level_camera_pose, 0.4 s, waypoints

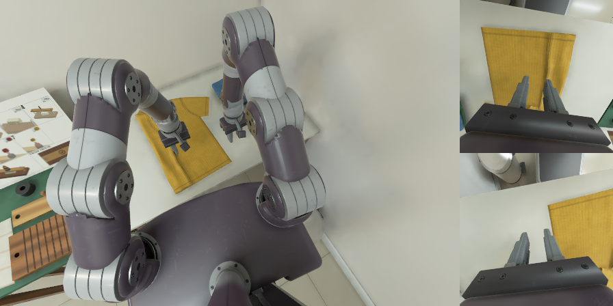R 18 758 434, 5 100 -9, -87 0 -50, 31. L -192 735 370, 3 100 -4, -90 1 -44, 31. Base. Camera 872, 0 90 43, 100 0 0
R505690358505600491413500450031 L452684342503600496410501456031 B500500500

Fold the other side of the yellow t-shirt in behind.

R504689358505600492413500450031 B501501478
